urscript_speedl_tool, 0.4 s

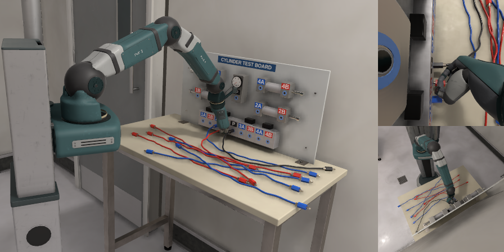R 180 495 1521, 8 66 75, 22 72 -65, 0, tips 17 39 106, 20 48 107, 7 45 63. Base. Camera 1396, 2 31 95, 100 -5 0

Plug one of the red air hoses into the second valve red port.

speedl(in_tool([0.014, -0.008, 0.010, 0.00, 0.00, 0.00]), a=5)
rq_move(255)
set_thumb([0.000, 0.000, 0.000])
set_index([0.000, 0.000, 0.000])
set_middle([0.000, 0.000, 0.000])
set_base([-0.001, 0.000, 0.000])
